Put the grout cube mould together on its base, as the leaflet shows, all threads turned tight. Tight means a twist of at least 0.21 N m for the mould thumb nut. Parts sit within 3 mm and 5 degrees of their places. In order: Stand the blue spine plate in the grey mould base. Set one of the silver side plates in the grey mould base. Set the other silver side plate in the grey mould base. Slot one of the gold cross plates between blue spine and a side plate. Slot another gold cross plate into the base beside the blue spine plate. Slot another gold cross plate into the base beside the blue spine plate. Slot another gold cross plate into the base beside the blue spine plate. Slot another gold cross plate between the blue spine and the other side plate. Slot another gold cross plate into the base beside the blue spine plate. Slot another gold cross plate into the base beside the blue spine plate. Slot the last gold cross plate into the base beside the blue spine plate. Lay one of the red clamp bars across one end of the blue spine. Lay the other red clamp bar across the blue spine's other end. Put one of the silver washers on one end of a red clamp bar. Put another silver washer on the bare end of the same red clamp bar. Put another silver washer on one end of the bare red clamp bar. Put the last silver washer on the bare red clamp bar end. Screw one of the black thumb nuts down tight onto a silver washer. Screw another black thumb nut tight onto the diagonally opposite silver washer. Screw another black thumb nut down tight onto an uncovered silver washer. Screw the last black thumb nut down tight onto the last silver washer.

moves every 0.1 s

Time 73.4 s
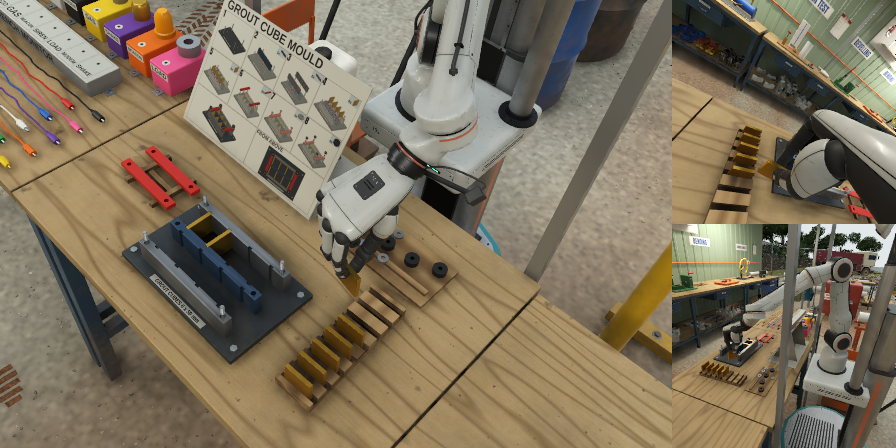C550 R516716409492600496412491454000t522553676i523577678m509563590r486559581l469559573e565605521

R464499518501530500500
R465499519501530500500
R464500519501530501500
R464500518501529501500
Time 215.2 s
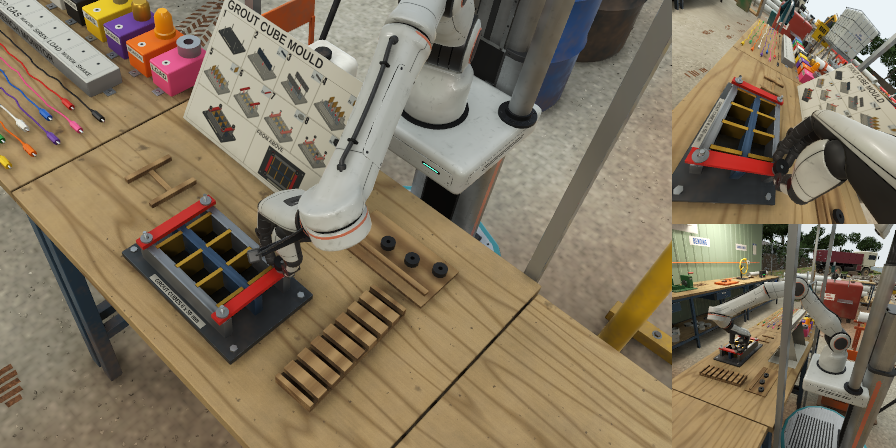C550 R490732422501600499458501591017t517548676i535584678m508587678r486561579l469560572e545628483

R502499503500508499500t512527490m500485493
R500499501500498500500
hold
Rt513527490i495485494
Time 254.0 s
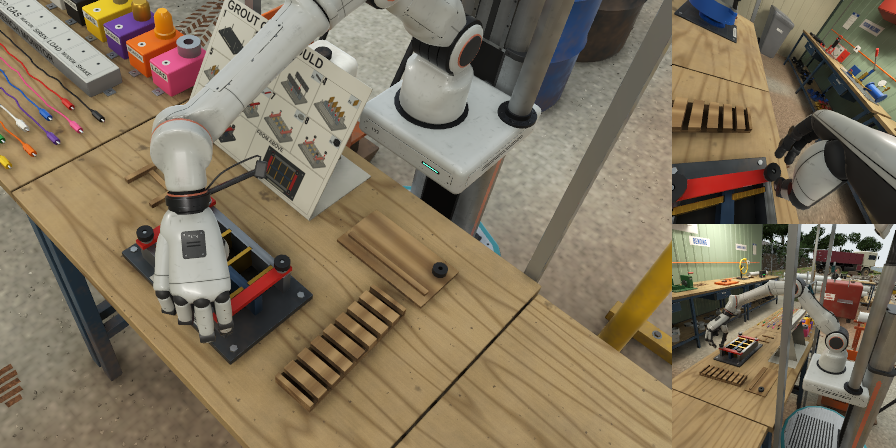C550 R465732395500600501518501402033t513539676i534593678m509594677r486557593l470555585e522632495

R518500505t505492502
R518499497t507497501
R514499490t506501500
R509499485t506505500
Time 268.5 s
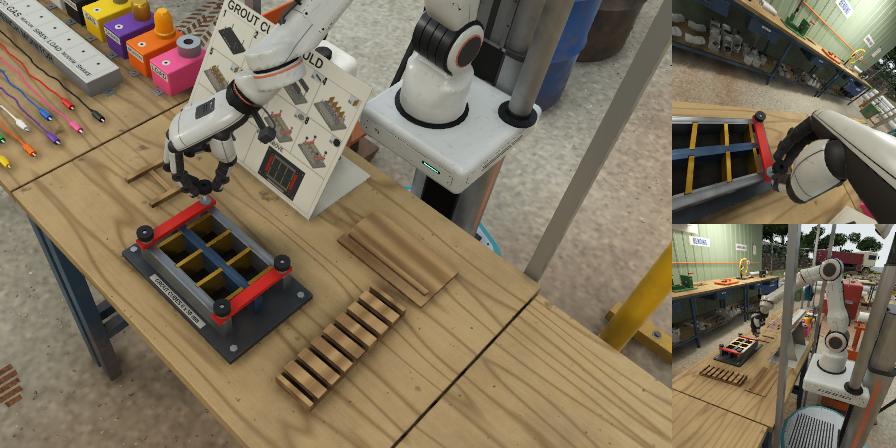C550 R452726460501600500400501492021t521545677i534587678m509588678r486561580l469559572e551606525

R501500500500501501500
hold
R501499500500500501500
hold
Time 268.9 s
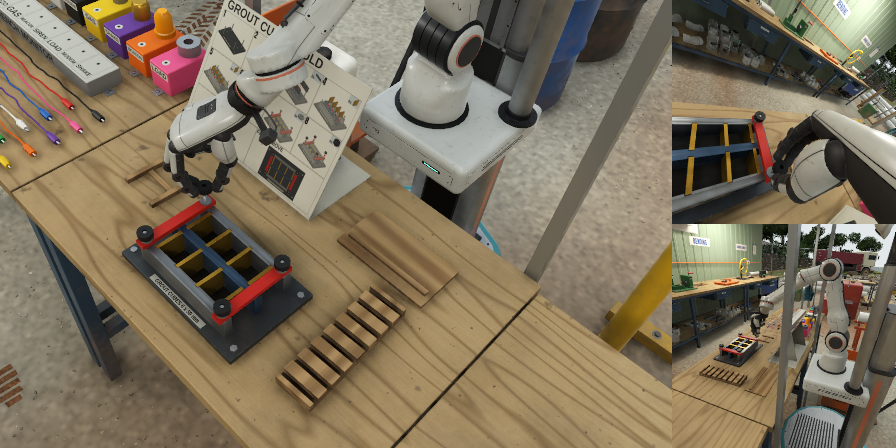C550 R453726460499600500400499493021t521545677i534587678m509588678r486561580l469559572e551606525

R500499501
hold
hold
R501499501
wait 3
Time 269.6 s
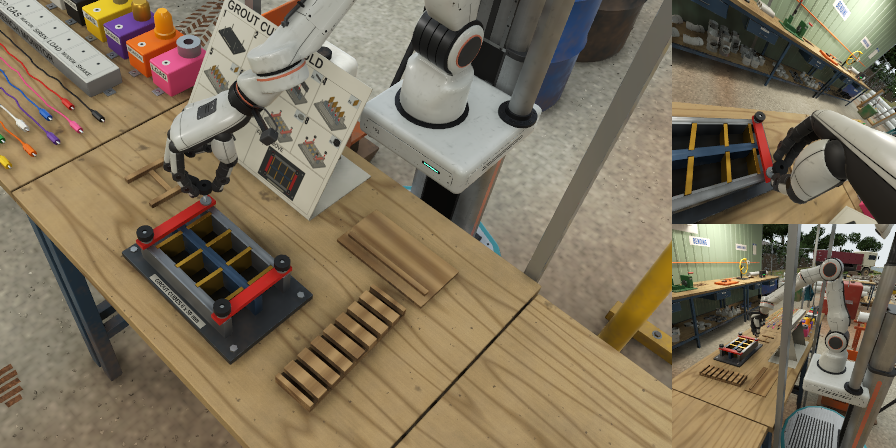C550 R452726460499600500400499493021t521545677i534587678m509588678r486561580l469559572e551606525

R501504499501500499500
R501508498
R500510499
R500509500
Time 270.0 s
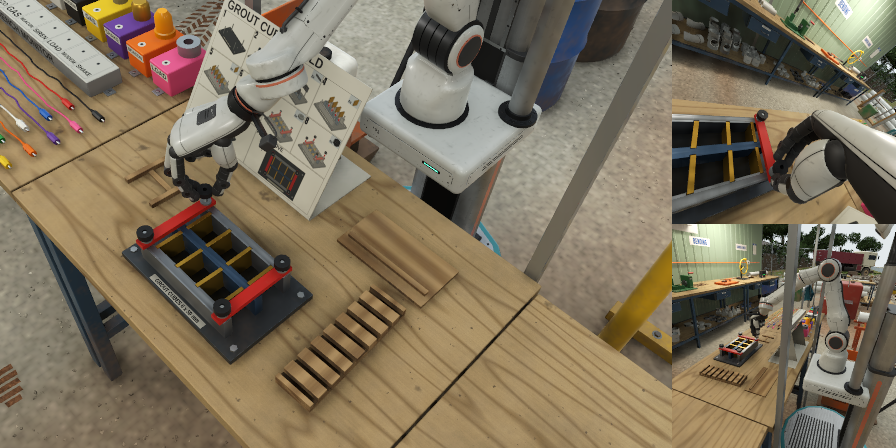C550 R453729460500600501400500493021t521545677i535587678m509588678r486561580l469559572e549607523

R501506501
R501501501t503512497
hold
hold
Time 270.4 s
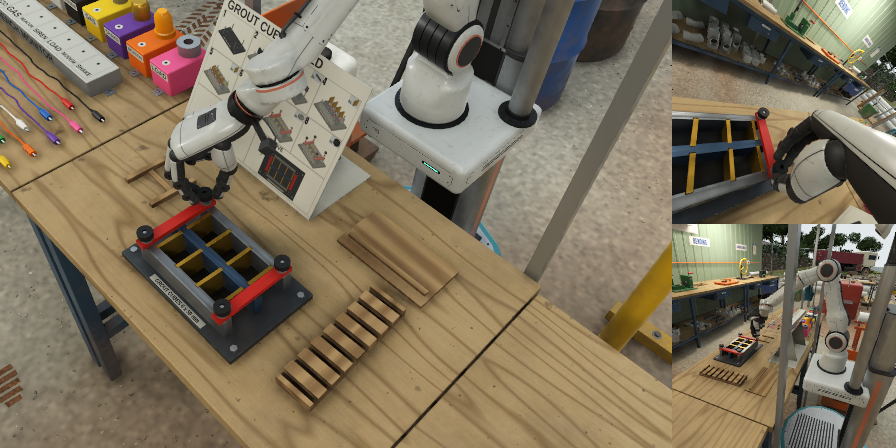C550 R452731460500600501400500493021t521546677i535587678m509588678r486561580l469559572e549607523

R496501501500500499500t502509498i499494499
R491501500t501503499i500498499m500499499
R489501493499500499500t500501500i500502500m500502500
R488501487t500503499m500504501
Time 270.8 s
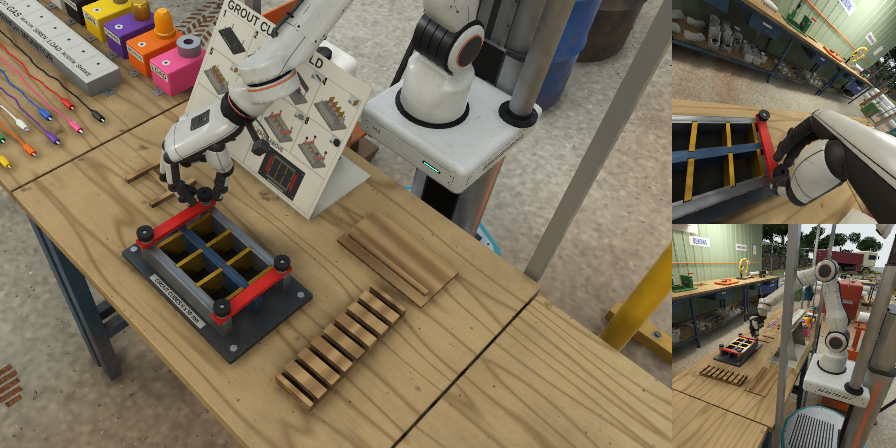C550 R450731458502600500400502493028t520538678i534587678m509588677r486561580l469559572e547608522

R484500488t501504499i500505501m500504501
R482500495t501505498i500504500m500503500
R482500504t499503498i500506500m500506500r500499502l500499502
R483499511t497503498m500503500r500500505
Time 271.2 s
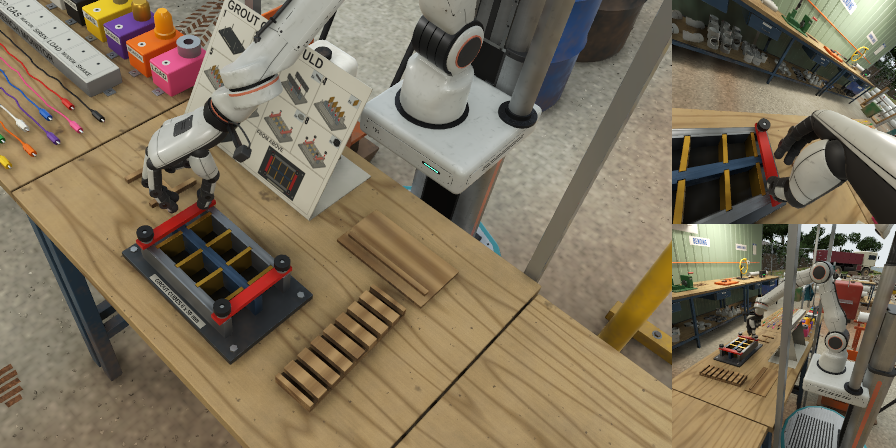C550 R443732455502600500400502493035t528537677i534593678m509594678r486561581l469559573e542610518

R489499518t494503498r500499506l501497507
R497499522t490504499i499500500r500499504l501498505
R507500522t486499500r500496506l502497505
R514501518t486492501r500497505l501498504
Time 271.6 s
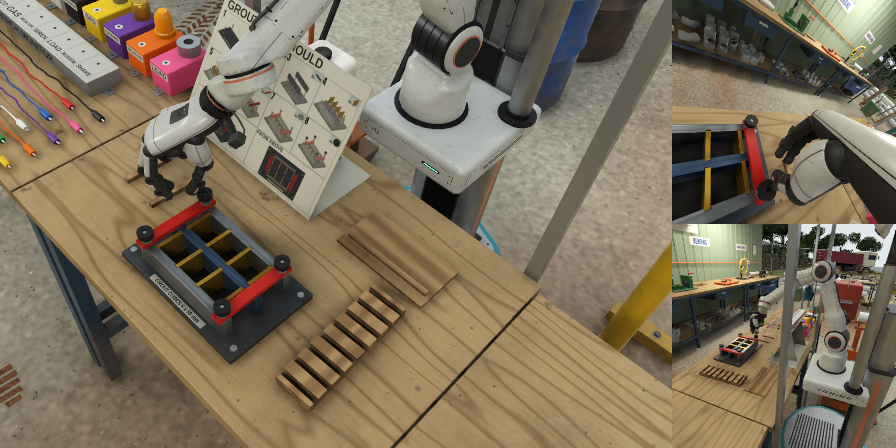C550 R442731463502600499400502493023t520550674i534594678m509594678r486558588l470555580e542609521

R519502508t491487502r500498506
R520501499t496487503r500500503l500500502
R516500491t501491502r500500503l500501502
R509499486t503495501
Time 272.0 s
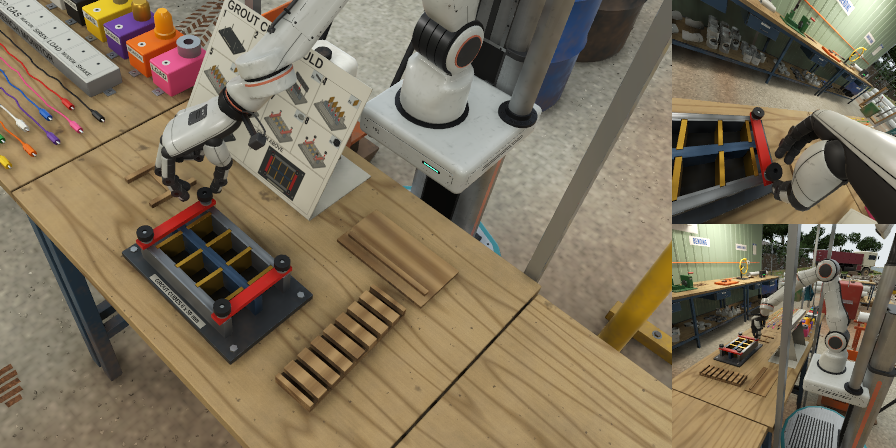C550 R449732461501600500400501493037t515535677i533594678m509594678r486557593l470555583e547608523

R502499484t505501500l500501502
R495499484t506504500
R488499489t506506500
R483499495t505508499
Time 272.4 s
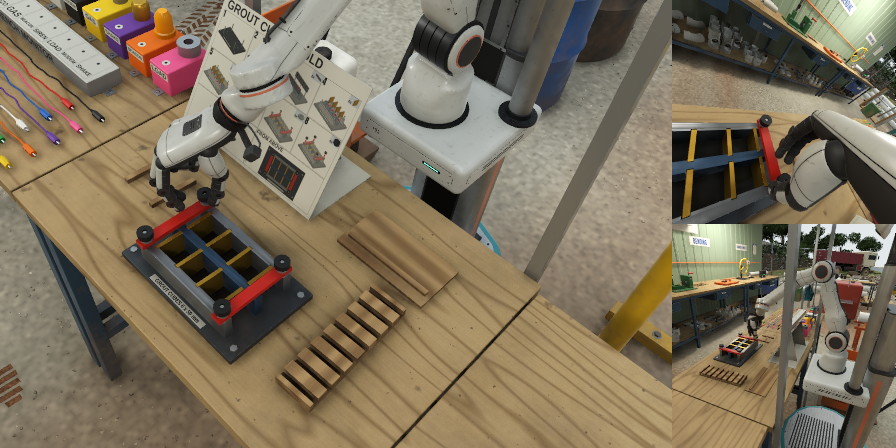C550 R447732455502600500400502493040t522532678i533594678m509594678r486557594l469555585e544609519

R482499503t502510499
R484499511t499511498
R490500518t496509498
R497500522t492506499
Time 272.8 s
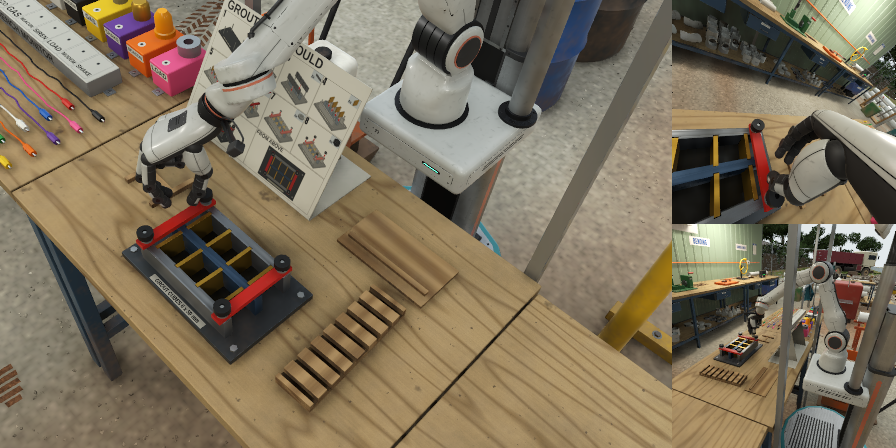C550 R441731458502600500400502493025t529548675i533594678m509594678r486557594l469556585e541611519

R507500521t490499500
R514501516t490493501
R518501508t493489502
R520502500t496486503
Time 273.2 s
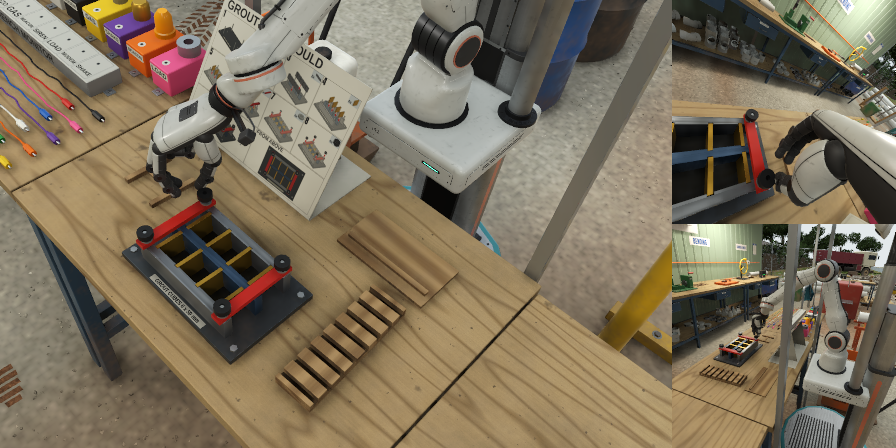C550 R446731464501600500400501493025t516548674i533594678m509594678r486557594l469556585e545608523

R517501491t500486503
R511500486t504489503
R503499483t507494502
R495499483t507499501
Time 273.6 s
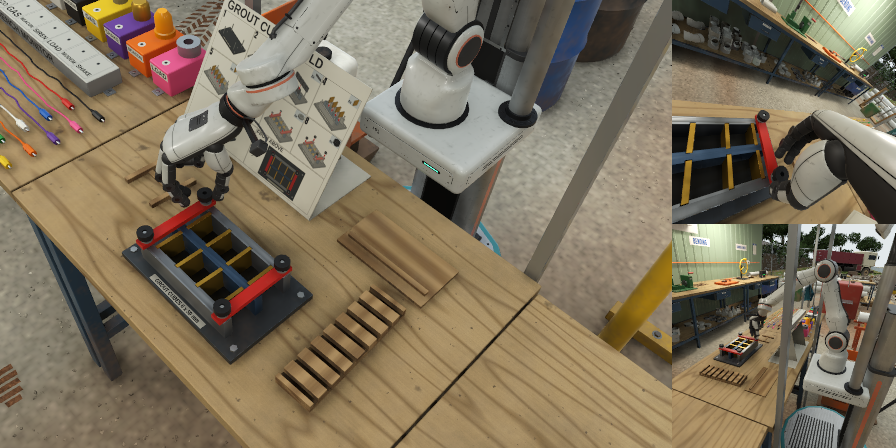C550 R449732457501600500400501493040t519532678i533594678m509594678r486557594l469556585e546608521

R488500489t505502500
R484500495t503505499
R484499503500500500500t501506499
R485499511t499509498
